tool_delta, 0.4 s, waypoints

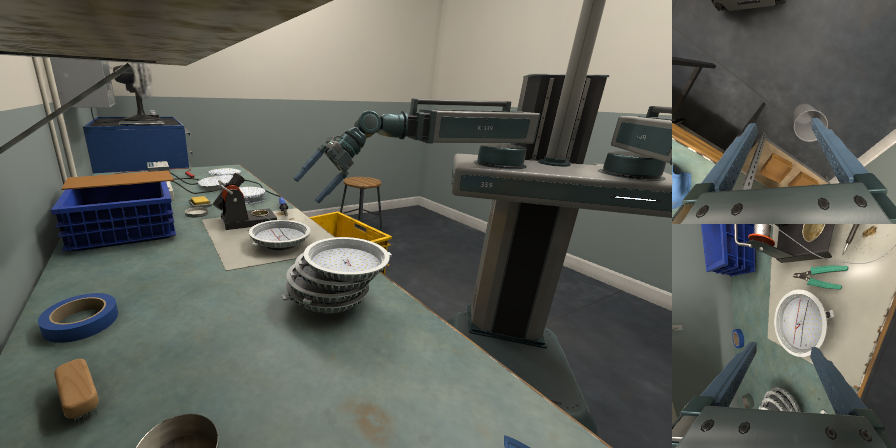R -65 241 918, -64 69 -33, 61 73 32, 80. L 613 316 257, 0 100 0, 96 0 -29, 80. Camera 397, 1 35 94, 100 -3 0

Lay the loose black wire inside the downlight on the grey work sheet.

R499494494500500500501 L500500491500500500500
